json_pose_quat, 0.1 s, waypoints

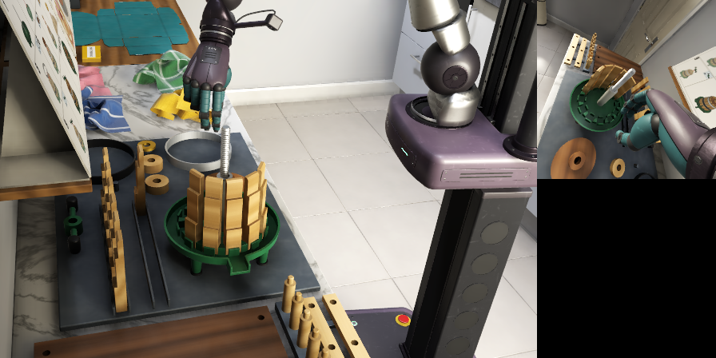R 538 70 229, 1 1 -100, 30 95 1, 32, tips 15 23 124, 24 70 125, 7 71 125, -10 40 66, -21 39 59. Base. Camera 630 1134 791, -16 -83 -54, -99 14 7
{"arm": {"position": [0.538, 0.070, 0.229], "rotation": [0.002, 0.152, 0.988, 0.004], "gripper": 0.032, "thumb": [0.015, 0.023, 0.124], "index": [0.024, 0.070, 0.125], "middle": [0.007, 0.071, 0.125], "ring": [-0.010, 0.040, 0.066], "little": [-0.021, 0.039, 0.059]}, "base": [0.000, 0.000, 0.000]}

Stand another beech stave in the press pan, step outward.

{"arm": {"position": [0.596, 0.065, 0.209], "rotation": [0.003, 0.383, 0.924, 0.003], "ring": [-0.010, 0.041, 0.064]}}
